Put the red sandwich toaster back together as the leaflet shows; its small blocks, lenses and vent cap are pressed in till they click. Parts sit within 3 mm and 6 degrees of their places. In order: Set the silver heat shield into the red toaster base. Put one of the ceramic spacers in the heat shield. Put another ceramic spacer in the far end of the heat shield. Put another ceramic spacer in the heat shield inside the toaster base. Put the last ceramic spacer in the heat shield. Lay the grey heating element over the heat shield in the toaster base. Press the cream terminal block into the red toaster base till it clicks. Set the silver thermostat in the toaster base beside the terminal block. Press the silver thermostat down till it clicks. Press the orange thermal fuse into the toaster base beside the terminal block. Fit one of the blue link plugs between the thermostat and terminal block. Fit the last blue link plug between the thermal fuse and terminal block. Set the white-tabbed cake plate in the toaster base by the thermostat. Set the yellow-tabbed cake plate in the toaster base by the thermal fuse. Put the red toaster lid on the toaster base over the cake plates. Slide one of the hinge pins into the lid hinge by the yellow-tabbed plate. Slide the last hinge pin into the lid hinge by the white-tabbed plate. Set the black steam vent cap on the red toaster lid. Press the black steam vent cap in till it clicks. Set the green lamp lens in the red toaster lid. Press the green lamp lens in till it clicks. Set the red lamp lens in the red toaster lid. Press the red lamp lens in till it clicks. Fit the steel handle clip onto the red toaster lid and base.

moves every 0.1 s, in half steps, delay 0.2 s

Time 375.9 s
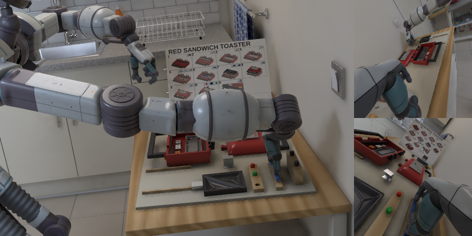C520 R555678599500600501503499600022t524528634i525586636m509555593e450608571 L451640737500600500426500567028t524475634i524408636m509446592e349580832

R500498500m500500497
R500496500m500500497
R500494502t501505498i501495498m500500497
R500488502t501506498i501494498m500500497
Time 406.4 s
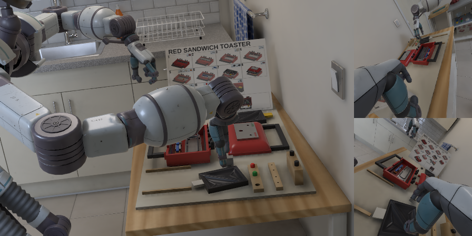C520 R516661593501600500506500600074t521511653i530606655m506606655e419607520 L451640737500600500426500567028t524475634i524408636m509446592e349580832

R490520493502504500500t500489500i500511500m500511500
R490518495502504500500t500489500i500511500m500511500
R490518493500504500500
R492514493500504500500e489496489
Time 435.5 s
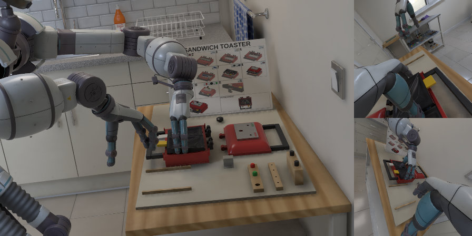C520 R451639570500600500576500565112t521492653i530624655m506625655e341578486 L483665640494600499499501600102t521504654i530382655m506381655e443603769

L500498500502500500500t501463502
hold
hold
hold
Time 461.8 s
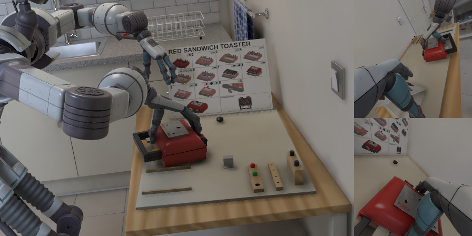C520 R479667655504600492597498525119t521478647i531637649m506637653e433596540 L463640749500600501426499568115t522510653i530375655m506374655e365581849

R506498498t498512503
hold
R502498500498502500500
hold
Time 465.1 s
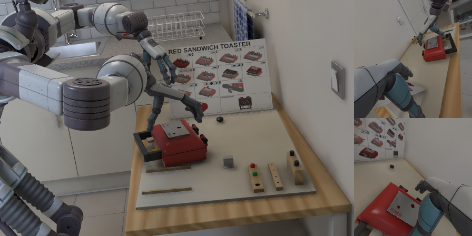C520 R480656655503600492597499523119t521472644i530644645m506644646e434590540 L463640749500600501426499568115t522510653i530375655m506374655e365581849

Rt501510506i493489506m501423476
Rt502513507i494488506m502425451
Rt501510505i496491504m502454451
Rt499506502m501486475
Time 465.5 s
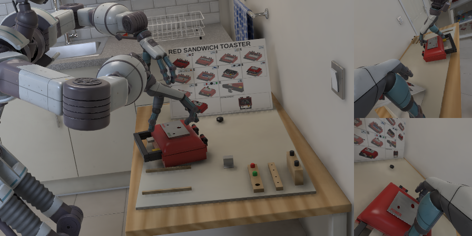C520 R480656655503600492597499523110t522478648i524636650m506583635e434590540 L463640749500600501426499568115t522510653i530375655m506374655e365581849

Rm501497492
Rt499500500m501499495
hold
hold
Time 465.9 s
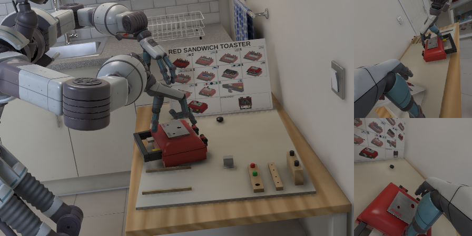C520 R480656655503600492597499523084t522487652i522628653m508555597e434590540 L463640749500600501426499568115t522510653i530375655m506374655e365581849

hold
R506478494t500502501i500498501 L500480502
R517458485500502500500t500505501i500495501 L498458504
R539464467502508498500t500508501i500492501 L491444513
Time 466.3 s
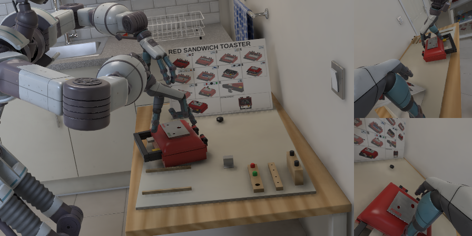C520 R480656655503600492597499523084t522486652i522628653m509554593e434590540 L463639749500600501426499568115t522510653i530375655m506374655e365581849

R558486450504516498500t500510501i500490501e476486474 L486444523
R571500437504520498500t499510500i499490500 L486454525
R579506434504520496500t499511500i499490500 L490466521
R579510434504520496500t500511500i500490500 L495484512
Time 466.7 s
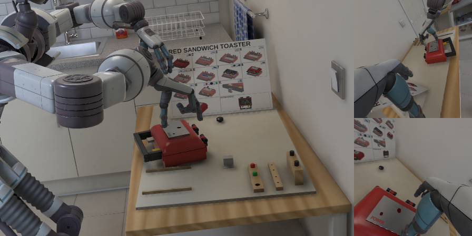C520 R490649647503600494599498515069t522496653i522618655m509554593e431587536 L461628753500600501426500568115t522510653i530375655m506374655e361580849

R579510434504520496500t500511500i500490500e483502487
R579510434504520496500t500511500i500489500e487500489
R579510434504520496500t500511500i500489500e490504493
R579510436504520496500t500510500i500489500e494506496 L500500500
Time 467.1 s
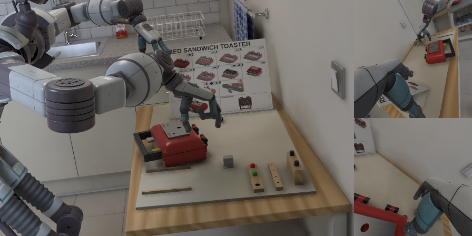C520 R507652632504600496600496500049t521510653i521604655m509554593e426588532 L460625755500600501426500568115t522510653i530375655m506374655e358579849

R579508436504520496500t500510500i501489500e498502498
R579510436504520496500t500509500i501489500
R579508434504520496500t500509500i501489500
R579510434504518496500t500509500i500495500
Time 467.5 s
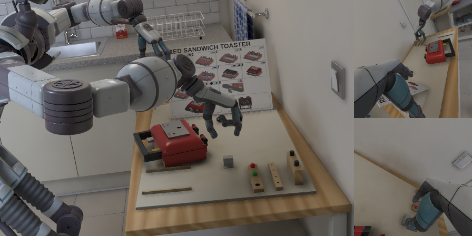C520 R524654618505600499599495485030t521522653i522591655m509554593e425588531 L460625755500600501426499568115t522510653i530375655m506374655e358579849

R579510436502518496500t500510500i500495500e509504509
R579510436502520496500t501503499i501494499e517502515
R579508436504520496500t500499500i500498500e517504515
R579510436504520496500t500501500e521508520
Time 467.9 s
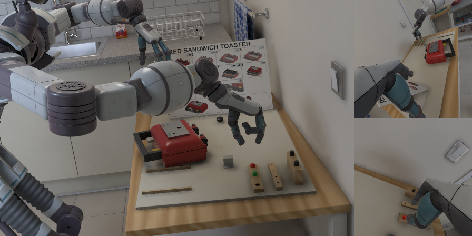C520 R541655603507600501596494471014t521533653i523582655m509554593e427590533 L460625755500600501426499568115t522510653i530375655m506374655e358579849

R579510436502520496500t500502500i500498500e524508524
R575510437502520496500t501511498i502489497m500500497e526508526
R570510445502518496500t500502500i500501500m499500500e524510526
R555506456502514496500m500500501e520508522
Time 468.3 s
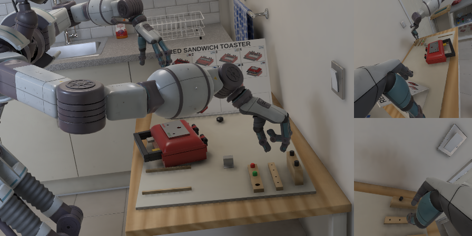C520 R558658589508600503590494457012t522534653i523579655m509554593e431591537 L460625755500600501426499568115t522510653i530375655m506374655e358579849

R538506471500510496500i499507502m500500502e515506517
R519502485
R506500496
R500500500
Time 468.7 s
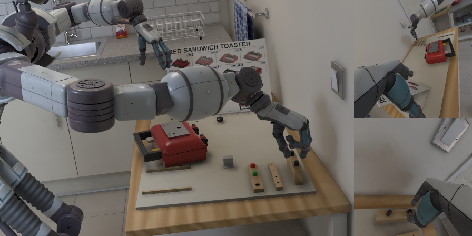C520 R568659580510599504585493448011t521536653i523581655m509554593e436592542 L460625755500600501426499568115t522510653i530375655m506374655e358579849

hold
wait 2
R500506500
R500514500
R502518500502500500500
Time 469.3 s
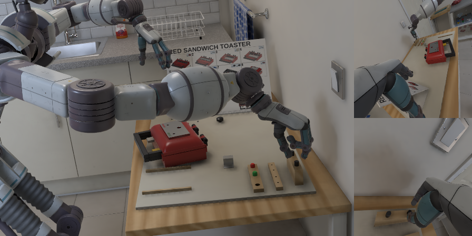C520 R569659580511599504585492448011t521536653i523581655m509554593e437593543 L460625755500600501426499568115t522510653i530375655m506374655e358579849

R502518500
R500518500
R500516500
R500510500
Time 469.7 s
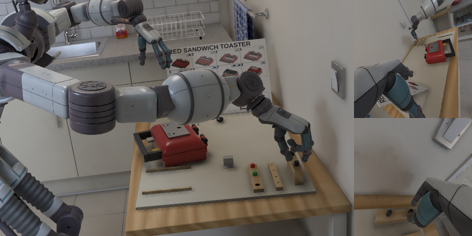C520 R569662580511599504585493448011t521536653i523581655m509554593e437594543 L460625755500600501426499568115t522510653i530375655m506374655e358579849

hold
hold
hold
Rt500504500i500495500
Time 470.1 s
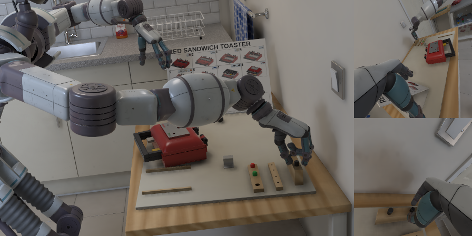C520 R569665580511599504585493448011t521536653i523581655m509554593e437595543 L460625755500600501426499568115t522510653i530375655m506374655e358579849

Rt500505500i501494500
Rt500505500i501493500
Rt500504500i501493500
Rt500504500i501494500
Rt500504500i501493500
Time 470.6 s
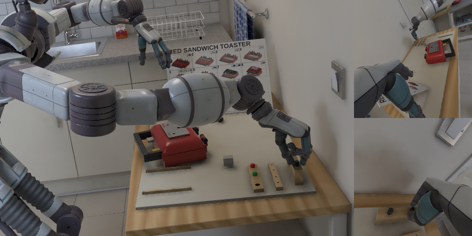C520 R569664580511599504585493448003t522540653i524574655m509554593e437595543 L460625755500600501426499568115t522510653i530375655m506374655e358579849

Rt500503499i500495498
Rt501508497i501491496m500500497
Rt501514495i502486494m500499496
Rt502515495
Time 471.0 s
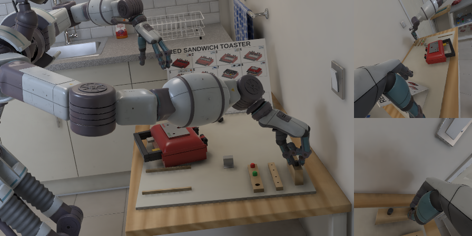C520 R569664580511599504585493448001t521541653i524571656m509554593e437595543 L460625755500600501426499568115t522510653i530375655m506374655e358579849

R500492500i503485495m500500496
R500478500m500500496
R500470500t503514496m500500496
R500468500t503515496i502484494m500500496
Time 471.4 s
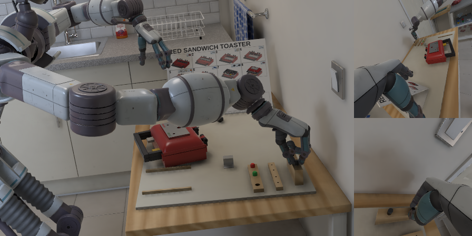C520 R569663580511599504585493448000t521543652i525570655m509554588e437595543 L460625755500600501426499568115t522510653i530375655m506374655e358579849

R500470500m500500496e502480498
R500468498m500500496
R500468500t503515495m500500497
R500468500
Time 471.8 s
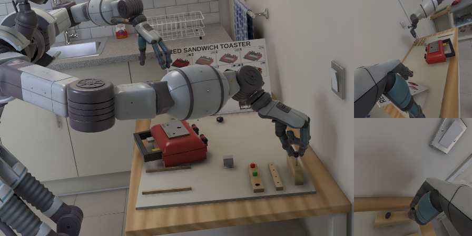C520 R569657580511599504585493448000t521543653i525570655m509554583e436592542 L460625755500600501426499568115t522510653i530375655m506374655e358579849

R498468502m500501498
R494468504
R492474505502502502500
R490482505508504507500
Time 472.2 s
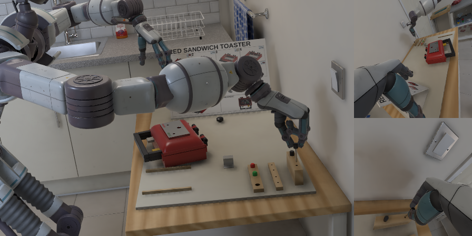C520 R568650580511599504585493448000t521543653i525570655m509555580e436589542 L460625755500600501426499568115t522510653i530375655m506374655e358579849

R481492511515506511500
R473496514523508514500
R463500517527508518500e489498489
R458504521529510520500e489498489
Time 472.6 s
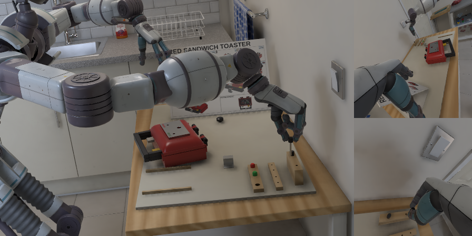C520 R565646582506599512584502445000t521543653i525570655m509555579e436588541 L460625755500600501426499568115t522510653i530375655m506374655e358579849

R458504523531512520500e489502489
R456508525531512520500
R456506523531510520500t504515495i502485494m500501499
R456506523531510520500
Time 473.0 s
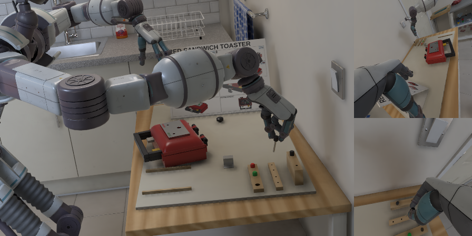C520 R556647588495594533577525441000t521543653i525570655m509555579e433588538 L460625755500600501426500568115t522510653i530375655m506374655e358579849

R458504523531510520500
R458506523531512520500
R458504523531512520500
R456506523531510520500e479512484
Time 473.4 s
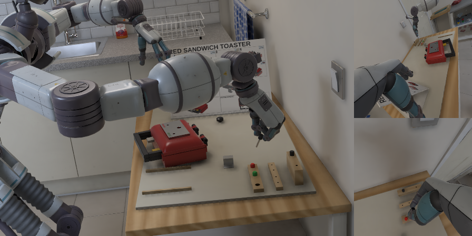C520 R546647594486583554567548444000t521543653i524570655m509556578e430591536 L460625755500600501426500568115t522510653i530375655m506374655e358579849

R456504525531510518500e475512482
R454506527531510518500e475516482
R452506526531510520500
R454504527531510520500
